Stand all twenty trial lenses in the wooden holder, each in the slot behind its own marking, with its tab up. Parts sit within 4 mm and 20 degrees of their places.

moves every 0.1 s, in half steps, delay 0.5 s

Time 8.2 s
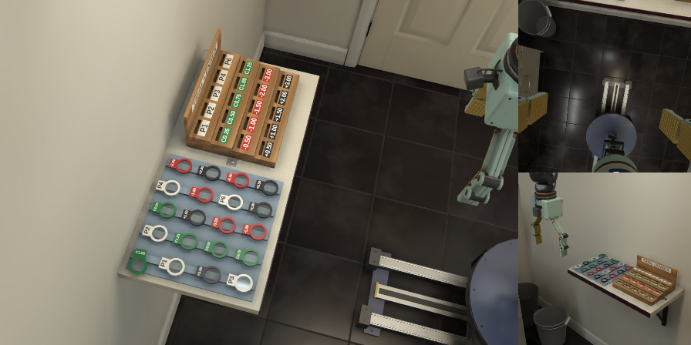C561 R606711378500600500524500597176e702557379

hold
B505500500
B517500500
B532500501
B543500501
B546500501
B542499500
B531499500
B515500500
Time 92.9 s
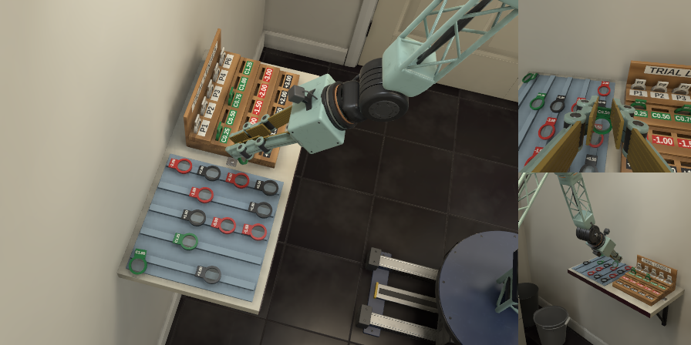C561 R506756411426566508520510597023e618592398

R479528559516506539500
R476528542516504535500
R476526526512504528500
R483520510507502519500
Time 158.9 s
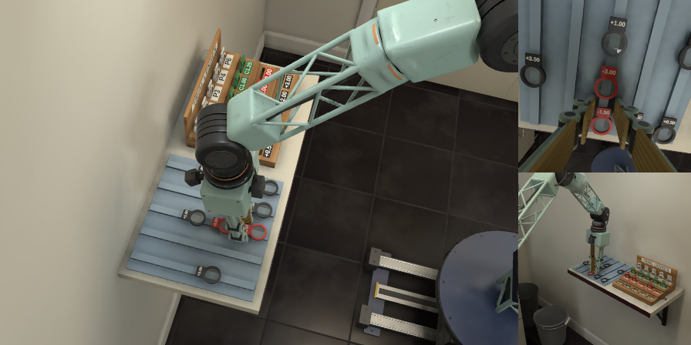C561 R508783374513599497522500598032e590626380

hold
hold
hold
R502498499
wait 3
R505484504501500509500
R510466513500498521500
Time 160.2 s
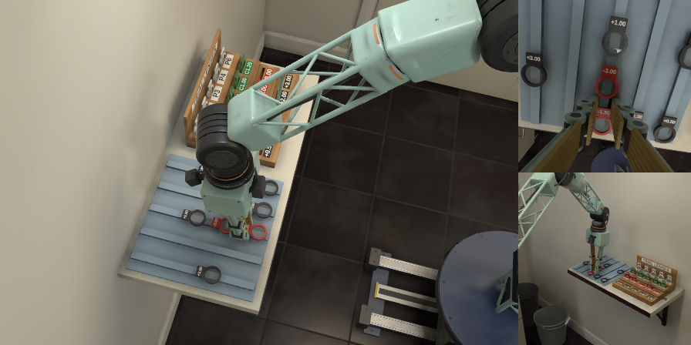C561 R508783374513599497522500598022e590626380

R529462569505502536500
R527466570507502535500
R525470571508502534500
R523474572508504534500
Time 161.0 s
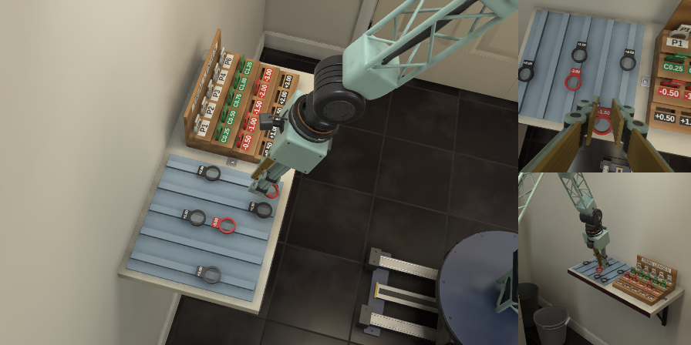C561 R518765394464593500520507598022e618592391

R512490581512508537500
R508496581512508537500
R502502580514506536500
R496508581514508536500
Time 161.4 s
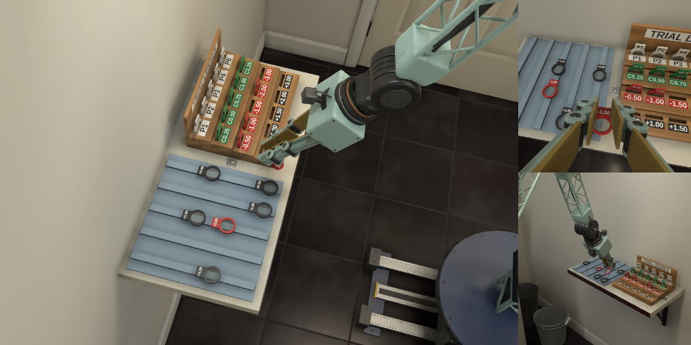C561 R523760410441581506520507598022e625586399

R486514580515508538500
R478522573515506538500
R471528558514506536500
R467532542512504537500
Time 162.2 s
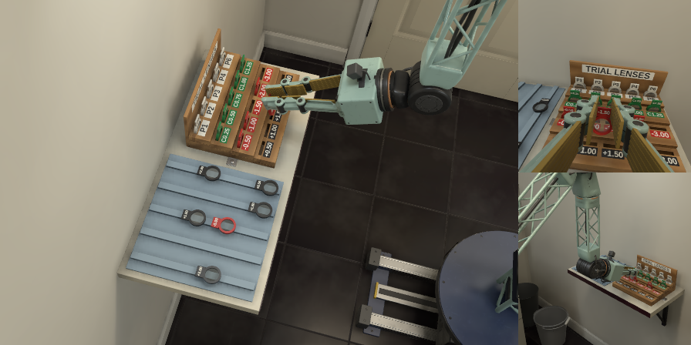C561 R524760444410539521524502597022e608609424

hold
hold
hold
hold
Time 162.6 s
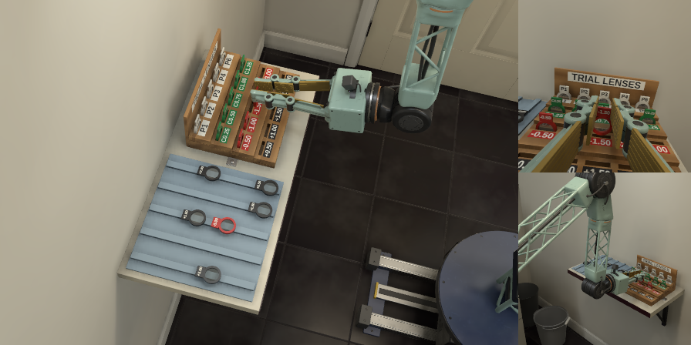C561 R518765451405518524525500597022e594632432

R497500499
hold
hold
R500502500
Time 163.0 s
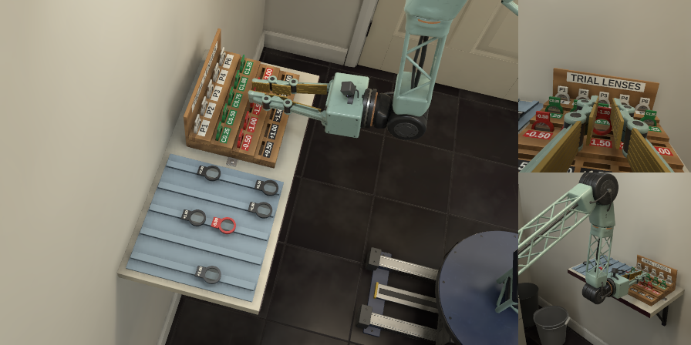C561 R517767451404513525525500597022e591637433

R500508500
R500514500
R500518500
R500520500
R501522502
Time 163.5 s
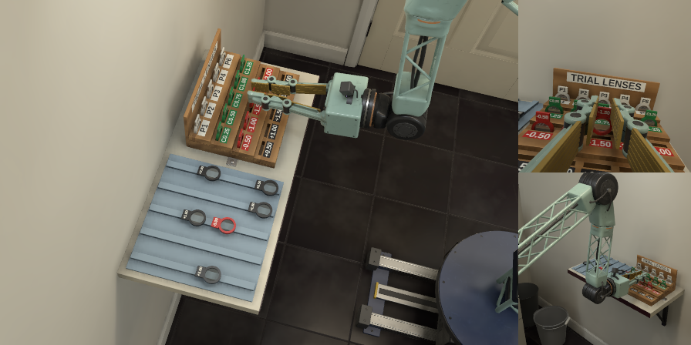C561 R517767451404514525525500597022e591637433

R500522500
R500514500
R500506500
hold
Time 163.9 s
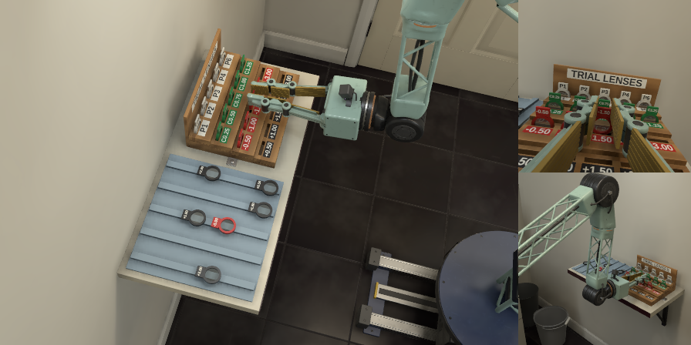C561 R517770451404513525525500597022e590640433

hold
R500504500499500498511
hold
hold
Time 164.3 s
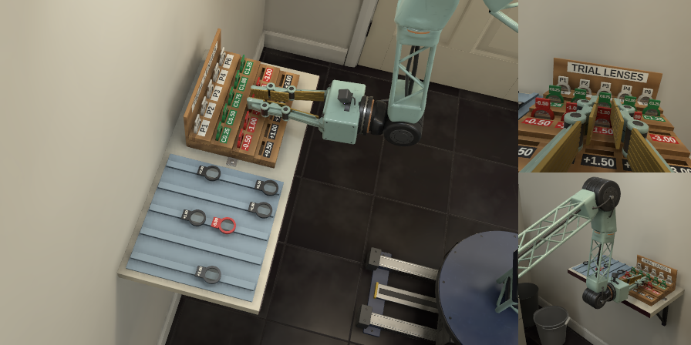C561 R517773451404513525525500597022e588644434

hold
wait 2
R508494498498502497500
R519482493495502487500
R525470483492500479500
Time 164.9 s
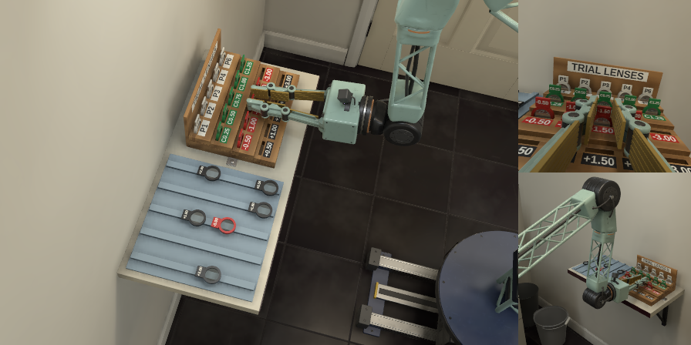C561 R517774451404514525525500597033e588644434

R522464471490498471500
R513464458489498469500
R503464445488496468500
R491472433486494464500
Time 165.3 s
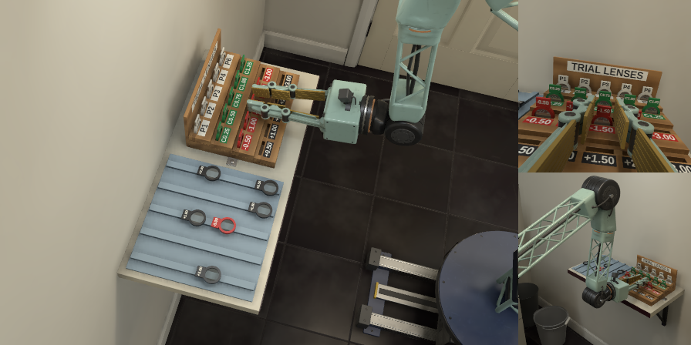C561 R518773451404516525525500597034e588643433

R484478428487494461500
R479482424489494460500
R476488424487496459500
R476490424486496460500
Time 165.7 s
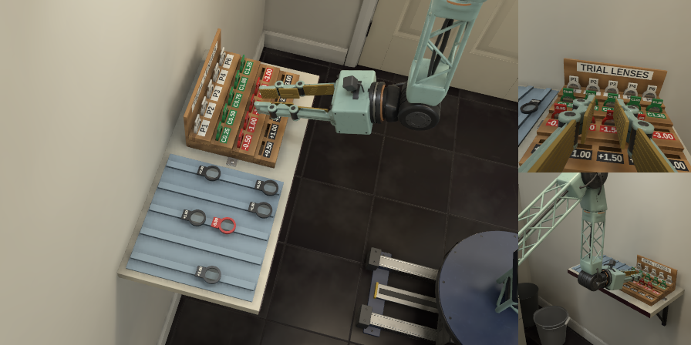C561 R522765444409535522524502597034e599621426

R475494425489494460500
R473500426489496460500
R472504424489496460500
R470508425490496462500
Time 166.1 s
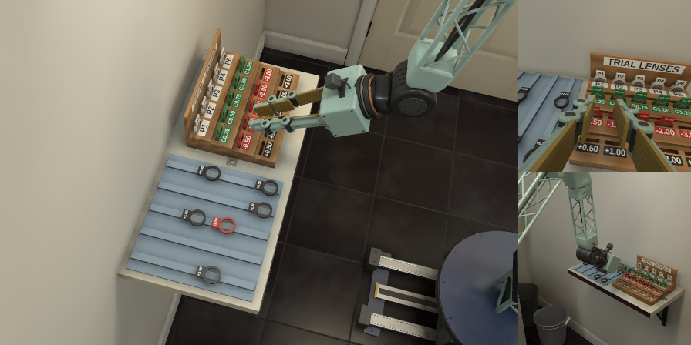C561 R518761428420558515522505598034e613599411

R469510428491496461500
R468516426492498463500
R467522420492498463500
R465526428492498463500
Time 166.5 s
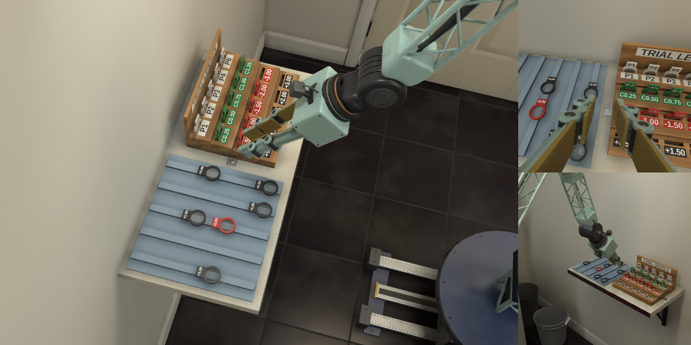C561 R512760411440580508521507597034e620590399

R463532436495498464500
R462540439495500464500
R463544452494502466500
R465546467495502468500
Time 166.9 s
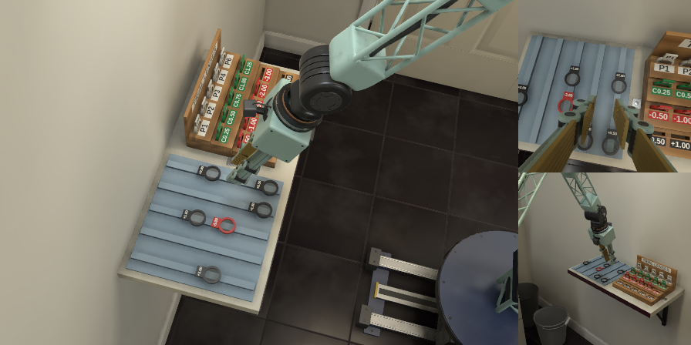C561 R505762395465594502522506597034e615594392

R474540483496502473500
R480536493495502480500
R489522502496502489500
hold
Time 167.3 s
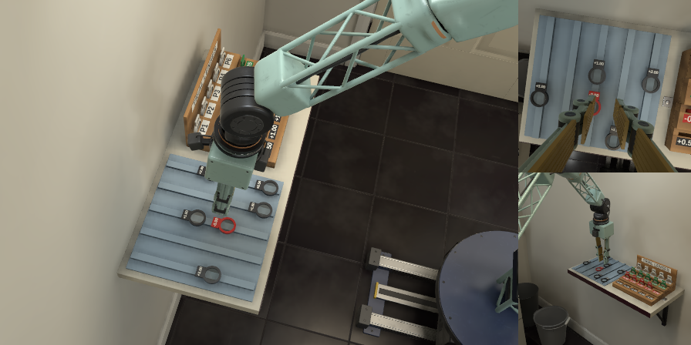C561 R497769381493600499523502597034e600611384

R502504503
hold
hold
hold
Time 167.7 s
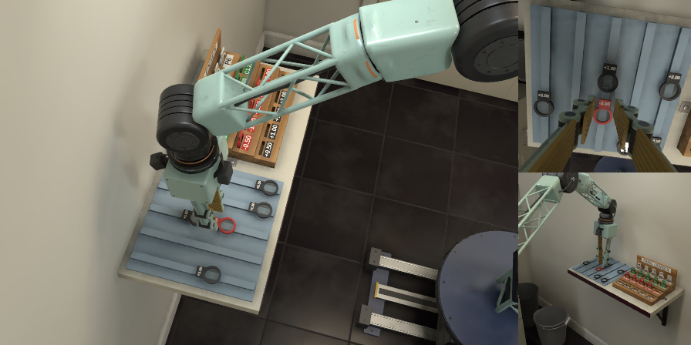C561 R492776377513599497525500597034e585634382

R500512500
R500524500
R500528500
R500522500
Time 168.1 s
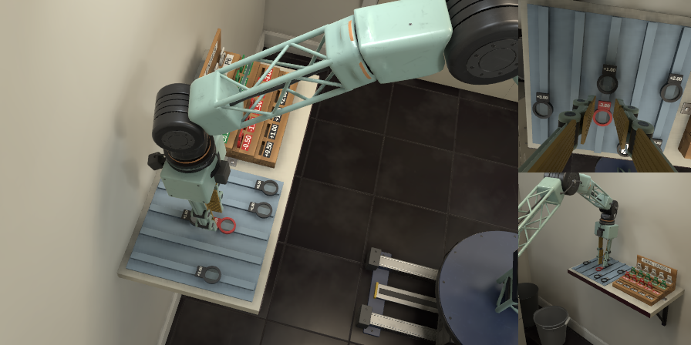C561 R492777377514599496525500597034e584637383

R500514500
R500508500
hold
R500500500500500500479
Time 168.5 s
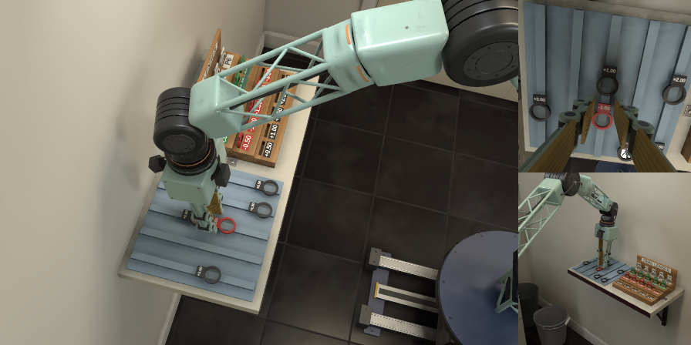C561 R492780377514599496525500597034e583638383

hold
hold
hold
hold
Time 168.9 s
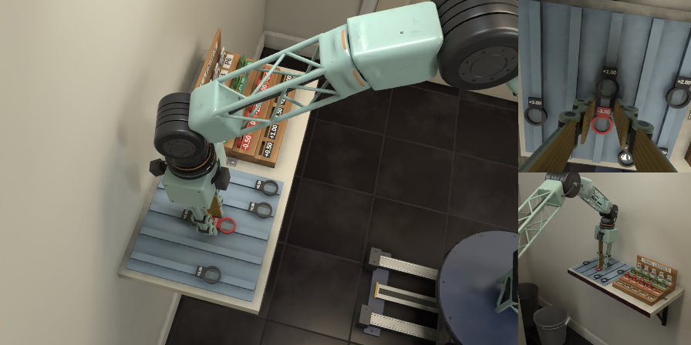C561 R492783377513599496525500597034e582640383

hold
hold
hold
hold
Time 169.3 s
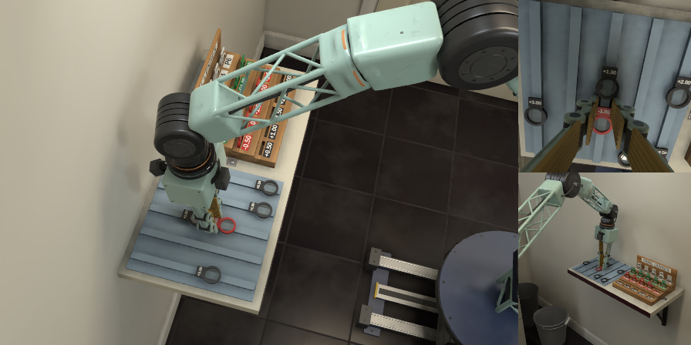C561 R492783377513599496525500597023e582640383

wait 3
R508480509503498510500
R514462520504496519500
R527448535504496527500
R534454550504496530500
R542456564505496532500
R543456574507498533500
R548462583507498533500
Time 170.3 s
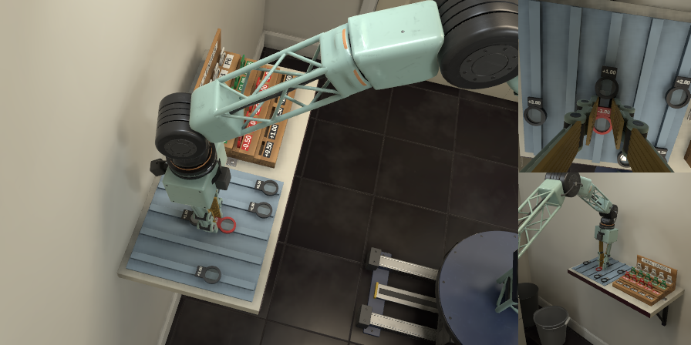C561 R492782378512599497525500597023e584637383

R548466586507498533500
R547472588508500534500
R544474588508500534500
R544478588508500534500
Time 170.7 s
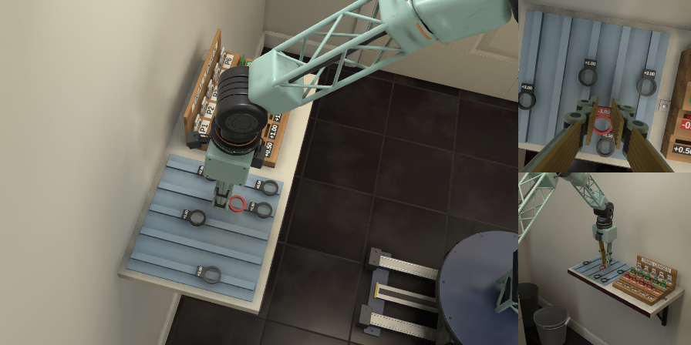C561 R499772388488599499521503598023e599612388

R543482590508500534500
R542482603510500533500
R540484600508504534500
R535490595509504536500
